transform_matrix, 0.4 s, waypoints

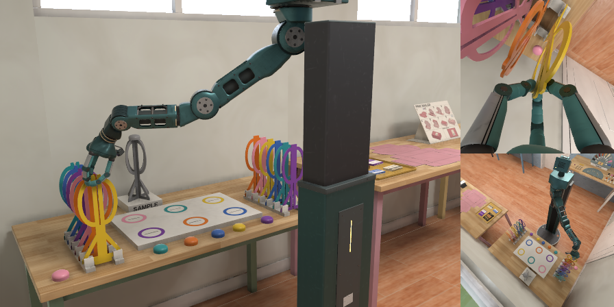R 439 556 1026, 3 42 -91, -100 7 0, 0, tips 0 -11 152, 5 3 150, -6 3 151. Base. Camera -912 999 1416, 78 -59 -22, -61 -79 -2
matrix: -0.067 -0.997 0.031 0.439 -0.903 0.074 0.424 0.556 -0.425 0.000 -0.905 1.026; gripper: 0.000; thumb: 0.000 -0.011 0.152; index: 0.005 0.003 0.150; middle: -0.006 0.003 0.151
base: 0.000 0.000 0.000

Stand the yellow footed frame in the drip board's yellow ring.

matrix: -0.071 -0.997 0.024 0.437 -0.903 0.075 0.423 0.549 -0.423 0.009 -0.906 1.073; gripper: 0.028; thumb: 0.000 0.017 0.134; index: -0.022 -0.013 0.125; middle: 0.022 -0.013 0.126
